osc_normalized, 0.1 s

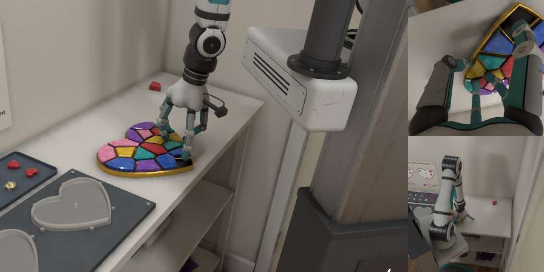R 314 290 32, 5 17 -98, 29 94 18, 39, tips 0 -26 147, 94 -30 143, 16 23 148, -16 23 146, -102 -33 139. Base. Camera -563 519 535, 83 -29 -48, -26 -96 12

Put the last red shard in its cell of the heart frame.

[-0.001, -0.004, 0.007, 0.000, 0.000, 0.000, 0.38, 0.000, 0.000, 0.000, 0.031, -0.013, -0.019, 0.000, 0.000, 0.000, -0.003, -0.009, 0.000, -0.012, -0.006, -0.012, 0.000, 0.000, 0.000]
